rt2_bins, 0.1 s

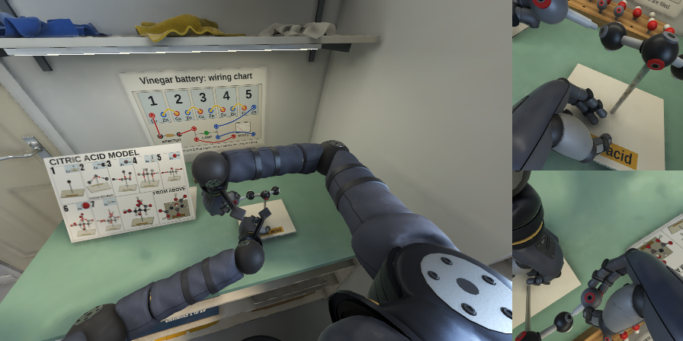R 470 -152 161, 35 -68 -65, 13 72 -68, 25, tips 15 25 124, 24 65 125, 5 65 125, -10 43 56, -22 42 51. L 416 -238 35, 12 -74 -67, -94 -31 16, 21, tips 15 -29 124, 24 -65 125, 6 -63 124, -10 -40 66, -21 -39 60. Base. Head -30 39. Camera 122 -41 582, 67 -38 -63, -49 -87 0

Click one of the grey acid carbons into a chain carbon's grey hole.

0 128 127 128 129 128 128 229 128 128 128 128 128 128 128 128 128 128 128 128 128 128 128 128 128 128 128 128 128 185 128 128 128 128 128 128 128 128 128 128 128 128 128 128 128 128 128 128 128 128
